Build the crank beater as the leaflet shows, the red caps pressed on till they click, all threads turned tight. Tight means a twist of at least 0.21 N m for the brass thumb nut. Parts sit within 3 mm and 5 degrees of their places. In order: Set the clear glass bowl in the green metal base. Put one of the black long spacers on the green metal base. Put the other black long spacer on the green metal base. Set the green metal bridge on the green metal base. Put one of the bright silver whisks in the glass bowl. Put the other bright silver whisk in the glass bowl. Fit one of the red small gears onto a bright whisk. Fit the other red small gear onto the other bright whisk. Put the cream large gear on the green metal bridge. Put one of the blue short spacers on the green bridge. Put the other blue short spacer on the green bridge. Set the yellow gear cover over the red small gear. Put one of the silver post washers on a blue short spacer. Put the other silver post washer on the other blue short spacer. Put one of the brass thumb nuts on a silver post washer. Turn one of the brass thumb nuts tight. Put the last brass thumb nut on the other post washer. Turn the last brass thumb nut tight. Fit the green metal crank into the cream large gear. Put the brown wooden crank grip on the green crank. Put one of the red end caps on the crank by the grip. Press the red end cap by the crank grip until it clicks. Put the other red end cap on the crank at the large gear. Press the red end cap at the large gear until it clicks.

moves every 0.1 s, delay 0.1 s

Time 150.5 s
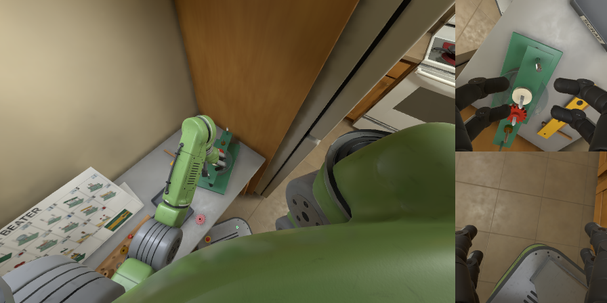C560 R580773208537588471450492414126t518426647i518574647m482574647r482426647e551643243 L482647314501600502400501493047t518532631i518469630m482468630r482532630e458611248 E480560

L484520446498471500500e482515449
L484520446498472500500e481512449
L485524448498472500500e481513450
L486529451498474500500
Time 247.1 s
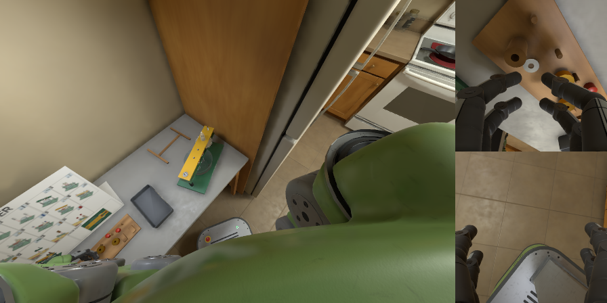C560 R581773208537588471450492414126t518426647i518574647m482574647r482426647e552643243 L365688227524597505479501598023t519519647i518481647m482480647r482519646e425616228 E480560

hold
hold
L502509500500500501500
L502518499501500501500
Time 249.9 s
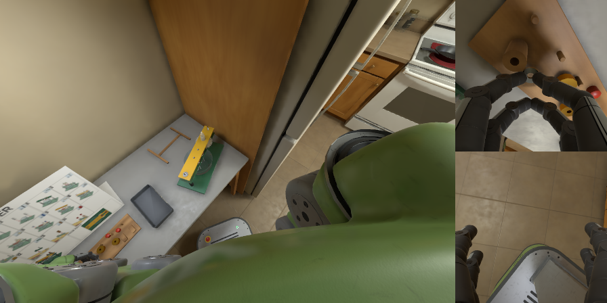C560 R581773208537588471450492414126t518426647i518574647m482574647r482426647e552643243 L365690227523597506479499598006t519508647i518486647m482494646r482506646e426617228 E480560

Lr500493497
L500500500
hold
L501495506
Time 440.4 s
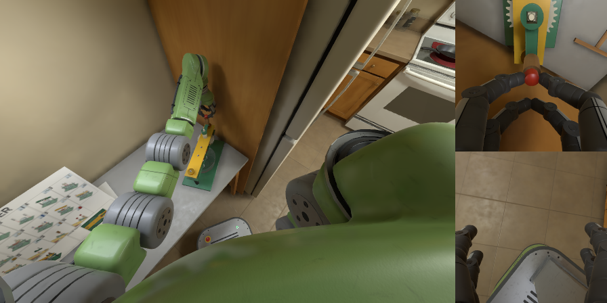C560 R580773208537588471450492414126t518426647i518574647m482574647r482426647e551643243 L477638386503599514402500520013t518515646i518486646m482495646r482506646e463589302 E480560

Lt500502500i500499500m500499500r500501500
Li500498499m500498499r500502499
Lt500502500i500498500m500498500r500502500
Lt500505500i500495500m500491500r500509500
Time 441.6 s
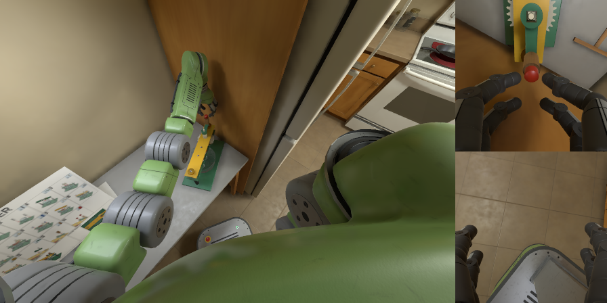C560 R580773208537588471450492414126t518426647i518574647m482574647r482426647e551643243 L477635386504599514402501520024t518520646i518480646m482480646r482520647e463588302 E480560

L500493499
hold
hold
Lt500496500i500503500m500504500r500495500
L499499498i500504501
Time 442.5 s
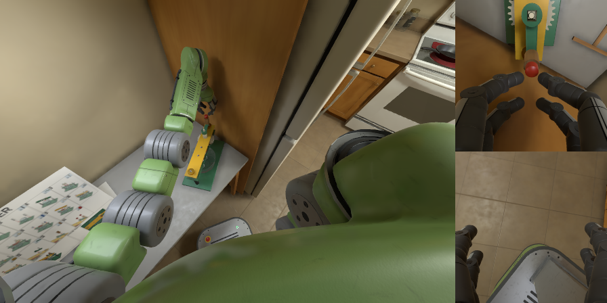C560 R580773208537588471450492414126t518426647i518574647m482574647r482426647e551643243 L477633386503599514402500520014t518515647i518484647m482485647r482514647e463587302 E480560

Lt500498499i500503499m500503499r500497499
Lt500491497i500512495m500512495r500487495
L499501499t500499500i500502500m500501500r500499500
L499504499r500503501
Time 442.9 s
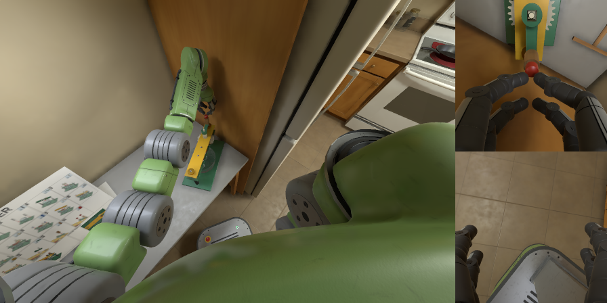C560 R580773208537588471450492414126t518426647i518574647m482574647r482426647e551643243 L477633386503599514402500520001t518509646i518491645m482491645r482507645e463587302 E480560

L499507499t500503501
L500508499
L499508499
L499509498i500499500
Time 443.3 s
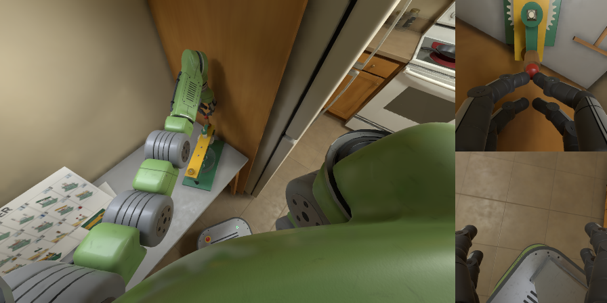C560 R580773208537588471450492414126t518426647i518574647m482574647r482426647e551643243 L477635387503599515402500520003t518509646i518490646m482490646r482510646e463588302 E480560

L499512497
L500514497t500502501
L500517496t500502502i500500501
L500519496t500501501i500502500m500503499r500497499
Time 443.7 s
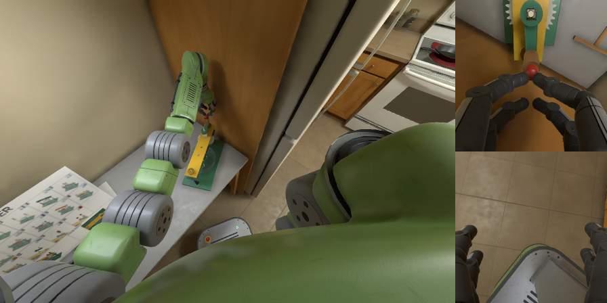C560 R580773208537588471450492414126t518426647i518574647m482574647r482426647e551643243 L477636387503599515402500520003t518509645i518490646m482490646r482510646e463588303 E480560

L499521496t501497499i500507498m500508497r500492497
hold
Li500507498
hold
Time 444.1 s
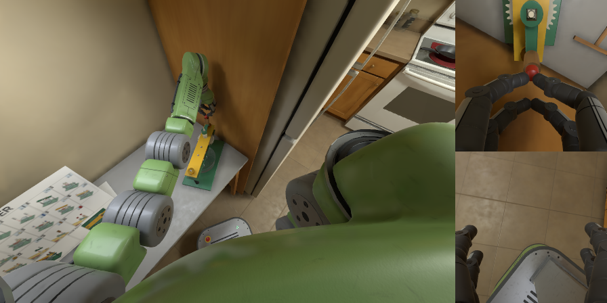C560 R580773209537588471450492414126t518426647i518574647m482574647r482426647e551643244 L477637388503599516402500520003t518509645i518490645m482494645r482506645e463589304 E480560

hold
hold
hold
L499514497
L499509498
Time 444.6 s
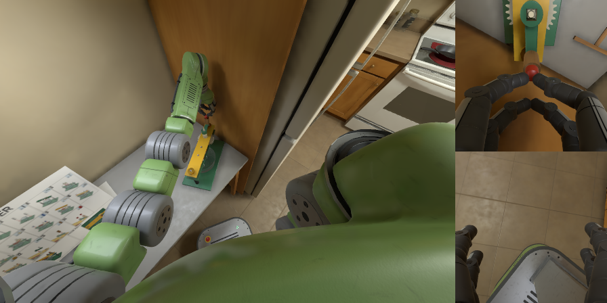C560 R580773208537588471450492414126t518426647i518574647m482574647r482426647e551643244 L477637387503599515402500520003t518509644i518490645m482494645r482506645e463589303 E480560

L500504498
L500499499
L499494498
L499491497i500505498m500503498r500496498
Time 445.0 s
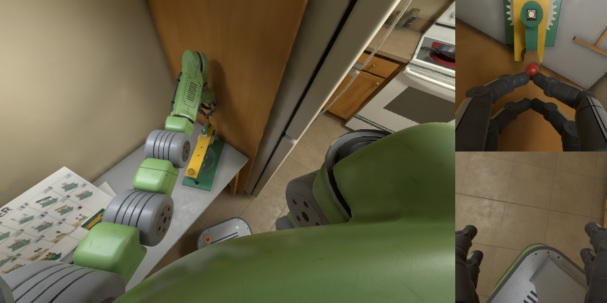C560 R580773208537588471450492414126t518426647i518574647m482574647r482426647e551643243 L477636387503599514402500520003t518509645i518490646m482494645r482506645e463588303 E480560

L499492497t500499499i500501499m500501499r500499499
L500495498t500502500i500497500m500498500r500502500
Lt500510501i500490501m500490501r500510501
Lt500511501i500489501m500488501r500513501
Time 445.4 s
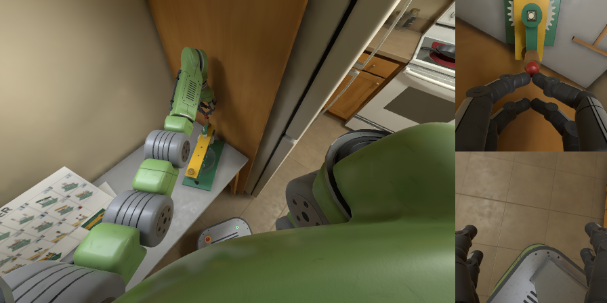C560 R580773208537588471450492414126t518426647i518574647m482574647r482426647e551643243 L477633386503599514402500520003t519509645i518490645m482492645r482508645e463587302 E480560

Lt500509501i500491501m500490501
Li500495501m500494501
L499499498
L499500498
L499503498
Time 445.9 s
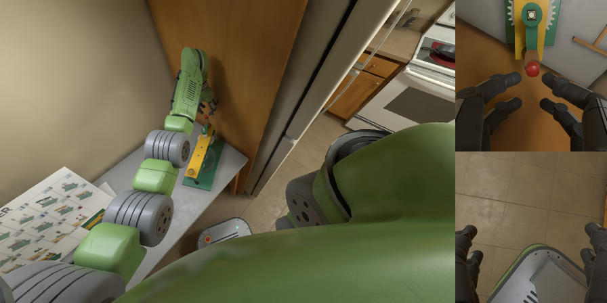C560 R580773208537588471450492414126t518426647i518574647m482574647r482426647e551643242 L477634386503599514402500520024t519520646i518480646m482480646r482520646e463587302 E480560

L499508498
L499510497
L499510497
hold
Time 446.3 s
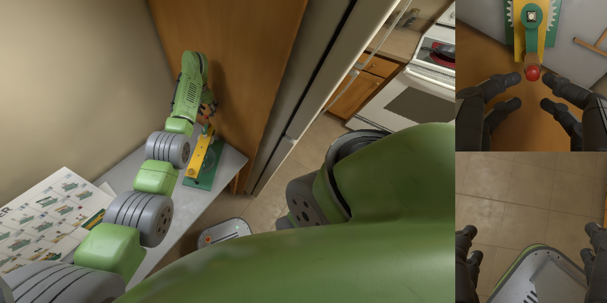C560 R580773208537588471450492414126t518426647i518574647m482574647r482426647e551643243 L477636386503599514402501520024t519520646i518480646m482480647r482520646e463589302 E480560

L500502499
hold
Lt500496500i500505500m500505500r500496500
L499499498
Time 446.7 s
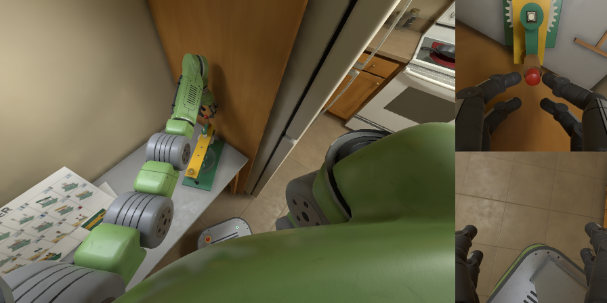C560 R580773208537588471450492414126t518426647i518574647m482574647r482426647e551643243 L477638386503599514402500520024t519520646i518480646m482480647r482520646e463590302 E480560

Lt500496500i500505500m500505500r500496500
Lt500496500i500505500m500505500r500496500
Lt500498500i500505500m500505500r500496500
Lt500501500i500500499m500505500r500496500
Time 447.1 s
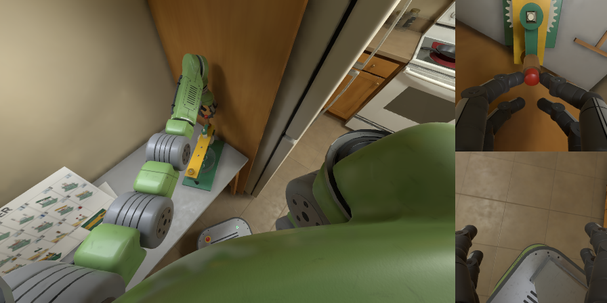C560 R580773208537588471450492414126t518426647i518574647m482574647r482426647e551643243 L477638386503599514402500520015t519516646i518485647m482486647r482516646e463590302 E480560

Li500500499m500505500r500496500
Lm500505500r500496501
Lm500505500r500496500
Lm500504500r500495500
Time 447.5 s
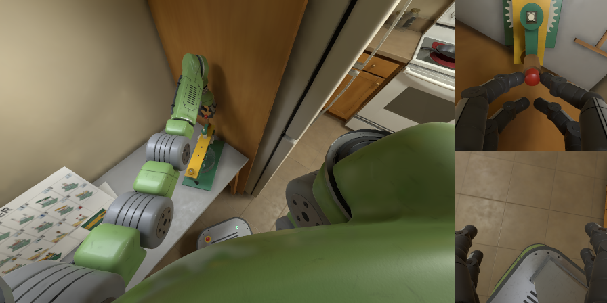C560 R580773208537588471450492414126t518426647i518574647m482574647r482426647e551643243 L477638386503599514402500520017t519517647i518485647m482492647r482511647e463590302 E480560

Lr500495500
Lt500497499i500504499m500504498r500496498
Lt500494498i500508497m500508496r500493496
hold
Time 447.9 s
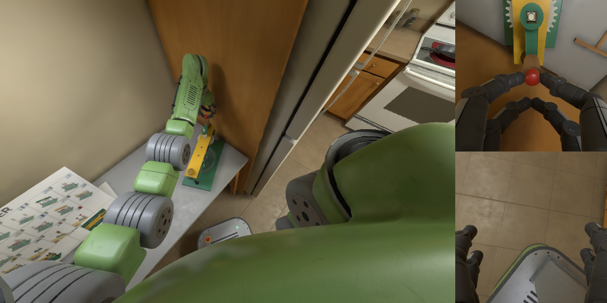C560 R580773208537588471450492414126t518426647i518574647m482574647r482426647e551643243 L477638386503599514402500520015t519516646i518485646m482494647r482507647e463590302 E480560

hold
Li500506498r500494498
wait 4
L498499497
hold
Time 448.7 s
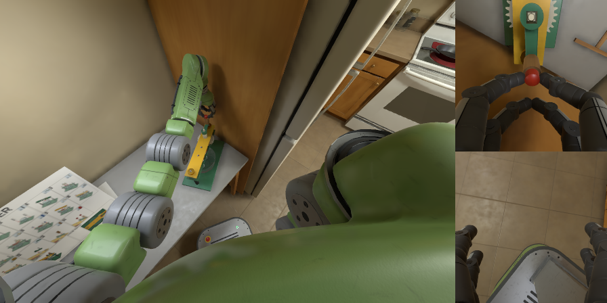C560 R580773208537588471450492414126t518426647i518574647m482574647r482426647e551643243 L477638386503599514402500520014t519516646i518486646m482495646r482507646e463590302 E480560

hold
hold
L500496499
L500494499
hold
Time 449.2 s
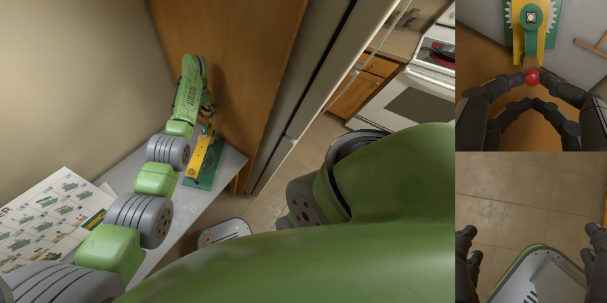C560 R580773208537588471450492414126t518426647i518574647m482574647r482426647e551643243 L477638385503599514402501520014t519516646i518486646m482495646r482507646e463590301 E480560

hold
L499498499
hold
hold
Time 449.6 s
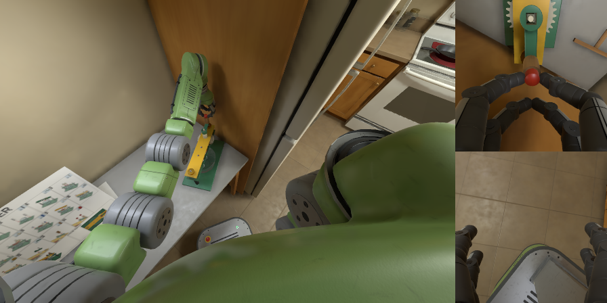C560 R580773208537588471450492414126t518426647i518574647m482574647r482426647e551643243 L477637385503599514402500520014t519516646i518486646m482495646r482507646e463590301 E480560

hold
L502502497
L504504497t500497499i500505499m500505498r500495498
L504503497t500499500i500502500m500502500r500498500
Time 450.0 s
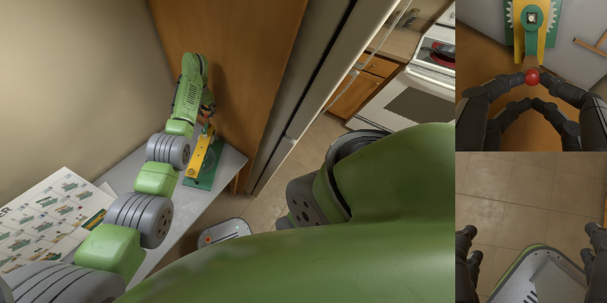C560 R580773208537588471450492414126t518426647i518574647m482574647r482426647e551643243 L477637385503599514402501520014t519516646i518486646m482495646r482507646e463590301 E480560

Lt500501500i500499500m500499500r500501500
Lt500501500m500499500r500501500
Lt500502499i500498499m500498499r500502499
Lt500502500i500498500m500498500r500503500
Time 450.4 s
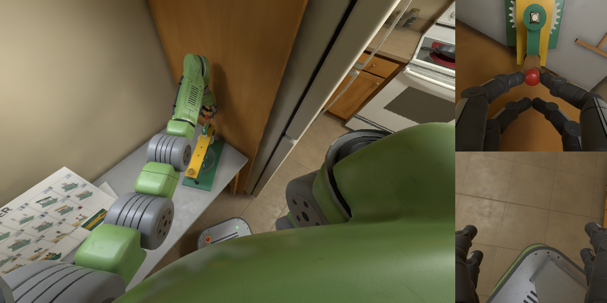C560 R580773208537588471450492414126t518426647i518574647m482574647r482426647e551643243 L478638385503599514402500520017t519517646i518484646m482493647r482509647e463590301 E480560

Lt500506500i500494500m500493500r500507500
Lm500487500r500511500
Lt500502500i500497500m500488500
Lt500498500
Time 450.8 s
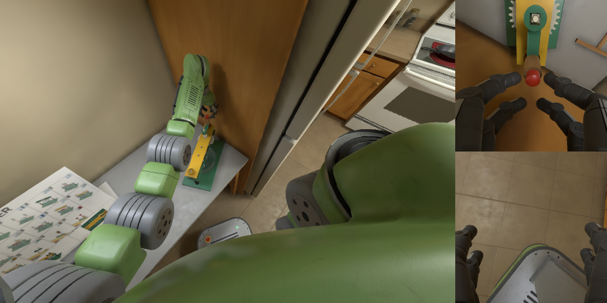C560 R580773208537588471450492414126t518426647i518574647m482574647r482426647e551643243 L478638385503599514402500520027t519523646i518479646m482485646r482517646e463590301 E480560

L499497498t500498500
L498487497
L496477495
L491476489500502499500
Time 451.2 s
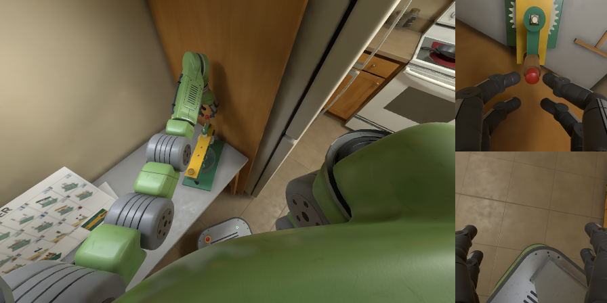C560 R580773208537588471450492414126t518426647i518574647m482574647r482426647e551643242 L478635385503599515402500520026t519521646i518479646m482479647r482521646e463590301 E480560

L485485480500505500500
L477499470501507500500e487517476
L472511463501509500500
L468518459500510500500
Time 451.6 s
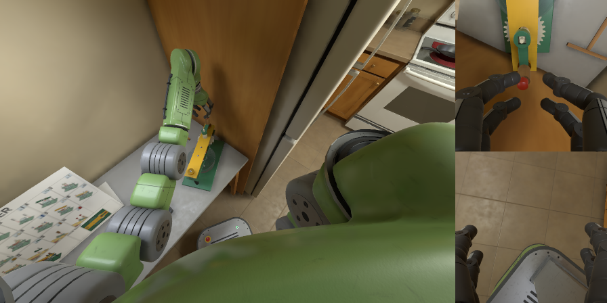C560 R580773207537588470450492414126t518426647i518574647m482574647r482426647e551643242 L471631376505599516404500527026t519521646i518479646m482479647r482521646e460592295 E480560

L467520458500510500500
L466520458500510500500
L467520458500510500500
L467520458500511500500
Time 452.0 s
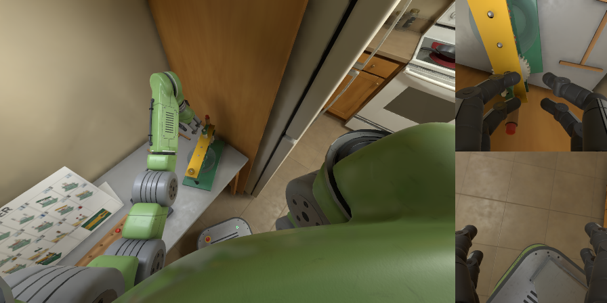C560 R581773208537588471450492414126t518426647i518574647m482574647r482426647e551643243 L458638360507598516408500540026t519521646i518479646m482479647r482521646e453604280 E480560

L468520458500511500500
L467520458500510500500
L467520458500510500500
L467521458500510500500
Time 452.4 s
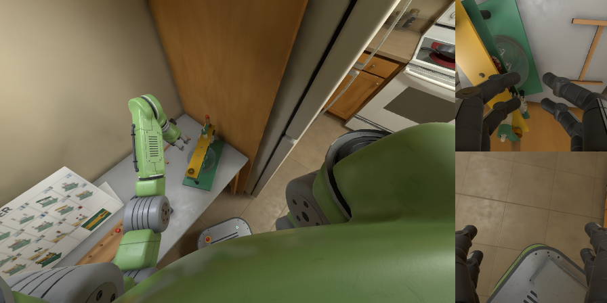C560 R581773208537588471450492414126t518426647i518574647m482574647r482426647e551643243 L445646344510598516415500553026t519521646i518479646m482479647r482521646e448612264 E480560

L467521458500510500500
L468520459500510500500
L468520459500510500500
L468520459500510500500
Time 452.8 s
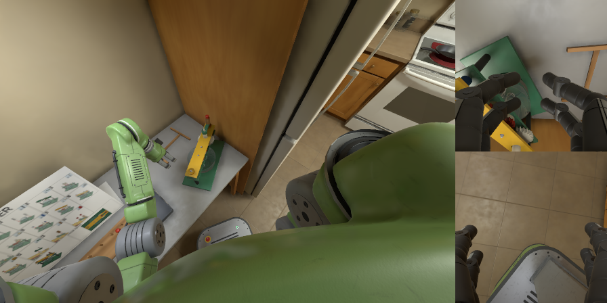C560 R581773208537588471450492414126t518426647i518574647m482574647r482426647e551643243 L432654327513598516424500565026t519521646i518479646m482479647r482521646e446617249 E480560

L467520459500510500500
L468519460499510500500
L468519460499510500500
L468520460500510500500e504497484
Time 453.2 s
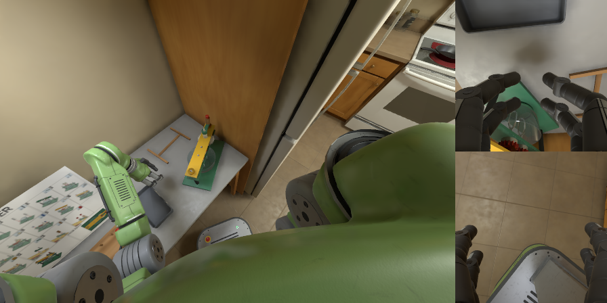C560 R581773208537588471450492414126t518426647i518574647m482574647r482426647e551643243 L418662311516598514434500575026t519521646i518479646m482479647r482521646e446619238 E480560

L468520460500510500500
L468520460500510500500
L468519460500510500500
L467520460500510500500e497505497
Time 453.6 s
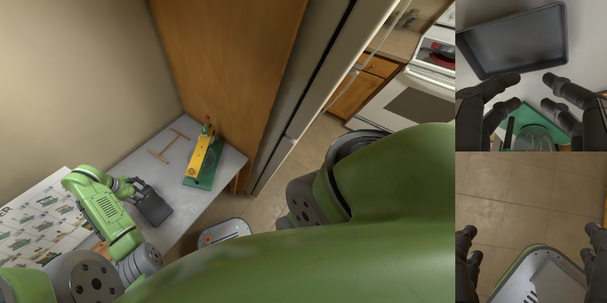C560 R581773208537588471450492414126t518426647i518574647m482574647r482426647e551643243 L405670294519597513445500583026t519521646i518479646m482479647r482521646e448618233 E480560

L467519460500511500500
L467519460500511500500
L468519460500510500500
L468520460500510500500
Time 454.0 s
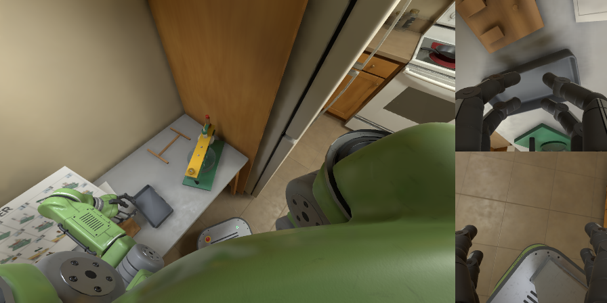C560 R581773208537588471450492414126t518426647i518574647m482574647r482426647e551643243 L392678278521597511458499591026t519521646i518479646m482479647r482521646e446619232 E480560

L468519461499510500500
L472516466499509500500
L477513472499507501500
L487507484500504501500
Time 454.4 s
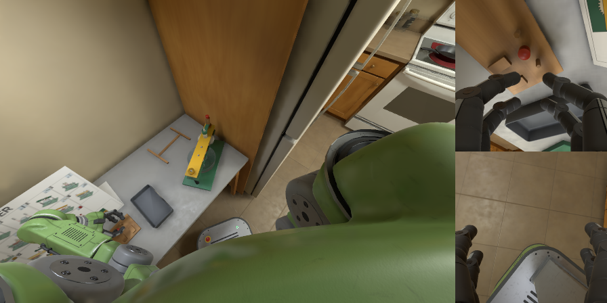C560 R581773208537588471450492414126t518426647i518574647m482574647r482426647e551643243 L380686262524597508470499595026t519521646i518479646m482479647r482521646e439619233 E480560

hold
L500500500
hold
L501501501
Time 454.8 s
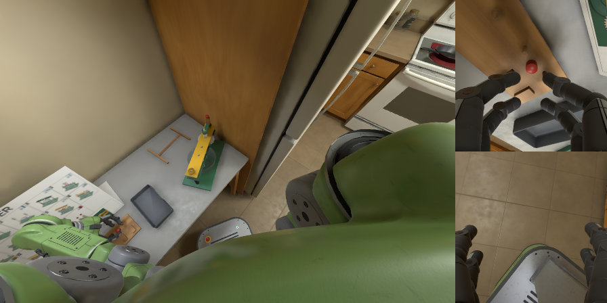C560 R581773208537588471450492414126t518426647i518574647m482574647r482426647e551643243 L378687260523597508472499596026t519521646i518479646m482479647r482521646e437619233 E480560

L502509501499500500500
L504517502
L503519502499500501500
L502515501
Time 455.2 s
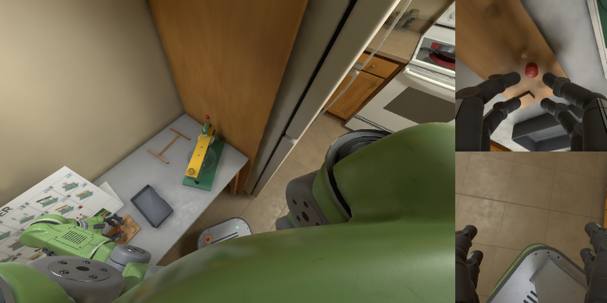C560 R581773208537588471450492414126t518426647i518574647m482574647r482426647e551643243 L379692260524597507472500596026t519521646i518479646m482479647r482521646e437621233 E480560

L501508500
hold
hold
Lt500498500i500502500m500503500r500498500
Lt500496500i500504500m500505500r500496500
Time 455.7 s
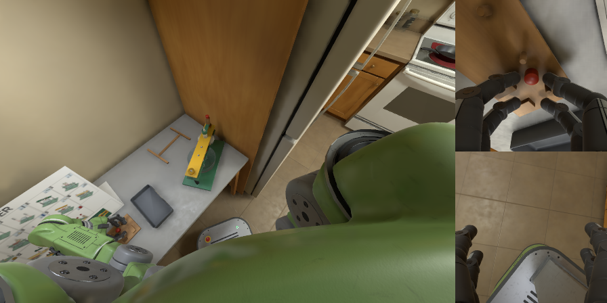C560 R581773208537588471450492414126t518426647i518574647m482574647r482426647e551643243 L379695260523597506472500596026t519521646i518479646m482479647r482521646e437623233 E480560

Li500504500m500505500r500496500
Lt500496500i500504500m500505500r500496500
Lt500496500i500504500m500505500r500496500
Lt500496500i500504500m500505500r500496500
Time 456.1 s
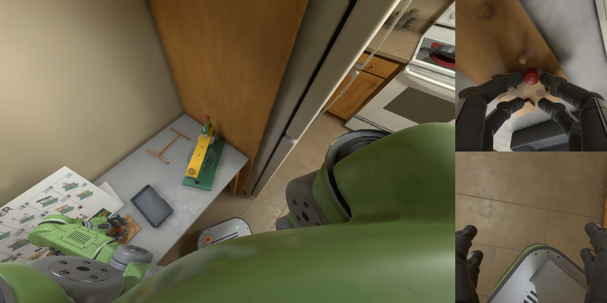C560 R581773208537588471450492414126t518426647i518574647m482574647r482426647e551643243 L379695260522597506472500596017t519517646i518483646m482484647r482517646e437623233 E480560

Lt500501500i500499500m500505500r500496500
Lm500505500r500496500
Lm500505500r500496500
Lm500506500r500495500
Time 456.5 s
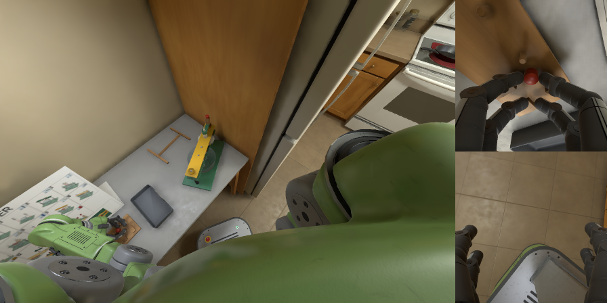C560 R581773208537588471450492414126t518426647i518574647m482574647r482426647e551643243 L379695260522597506472500596017t519516647i518483647m482490647r482512646e437623233 E480560

Lr500495500
Lr500495500
Lt500498500i500503499m500504498r500497499
Lt500493498i500510497m500511495r500491496
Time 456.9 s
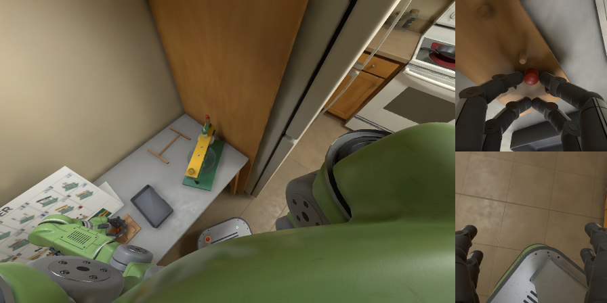C560 R581773208537588471450492414126t518426647i518574647m482574647r482426647e551643243 L379695260523597506472500596018t519517646i518483647m482494647r482508647e437623233 E480560

Lt500496500i500505500m500502499r500496499
Lt500498499i500503499m500505498r500495498
Lt500494498i500509497m500511495r500488495
Lt500490495i500516493m500518491r500483491
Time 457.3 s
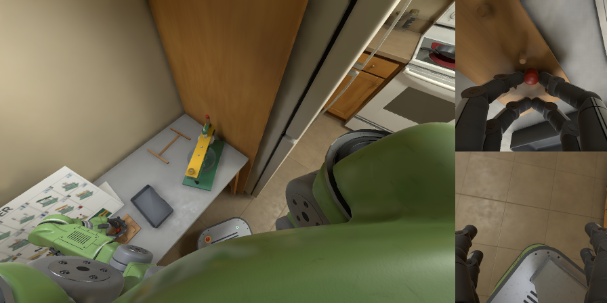C560 R581773208537588471450492414126t518426647i518574647m482574647r482426647e551643243 L379695260522597506472500596015t519515647i518484647m482495647r482507647e437623233 E480560

L500499500t500489495r500483491
L500493500i500516493m500518490r500482491
L500487500m500518491
L501484500
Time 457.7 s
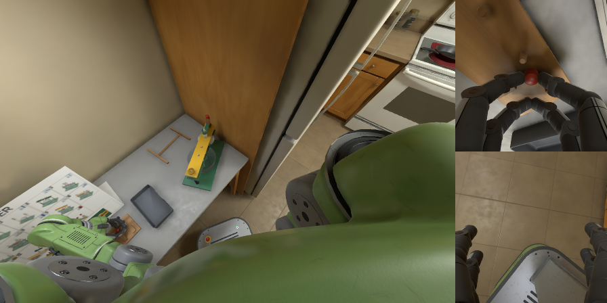C560 R581773208537588471450492414126t518426647i518574647m482574647r482426647e551643243 L379694260523597506472500596013t519514646i518485646m482496647r482506646e437622233 E480560

L501485500
L501490501
hold
hold
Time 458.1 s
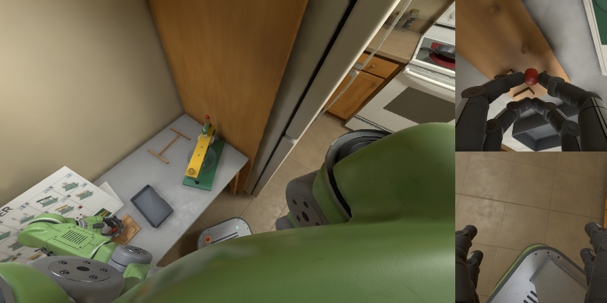C560 R581773208537588471450492414126t518426647i518574647m482574647r482426647e551643243 L379688260522597506472500596012t519514646i518485646m482496647r482506646e438620233 E480560

hold
L500500500
hold
L501500501
hold
L501500501
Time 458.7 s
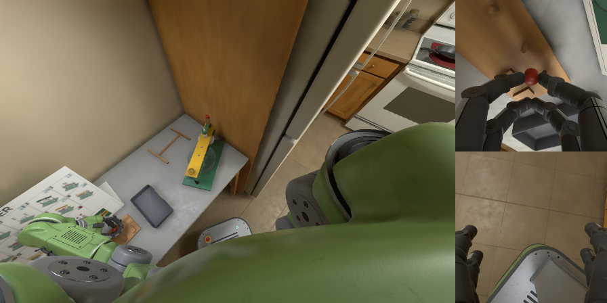C560 R581773208537588471450492414126t518426647i518574647m482574647r482426647e551643243 L379688260523597506472500596012t519514646i518485646m482496647r482506646e438620233 E480560

hold
hold
L506495513
L512489527500501500500
L518484539500502500500
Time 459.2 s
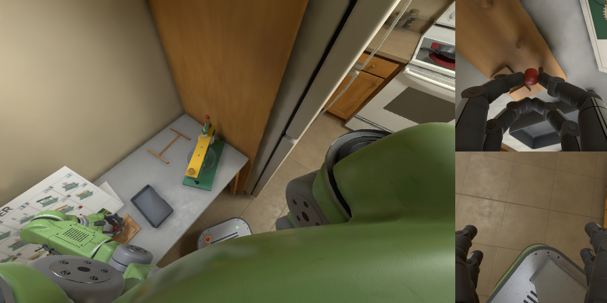C560 R581773208537588471450492414126t518426647i518574647m482574647r482426647e552643243 L380687264522597506472500596012t519514646i518485646m482496647r482506646e438620233 E480560

L521482545500503499500
L523481547500503499500
L524480547
L526480547500502500500
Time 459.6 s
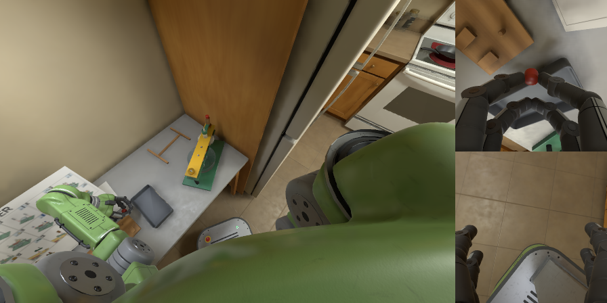C560 R581773208537588471450492414126t518426647i518574647m482574647r482426647e551643243 L389680281523597505476501597012t519514646i518485646m482496647r482506646e439619236 E480560

L528480546500502499500
L529480545500503499500
L530480544
L531480543501502499500
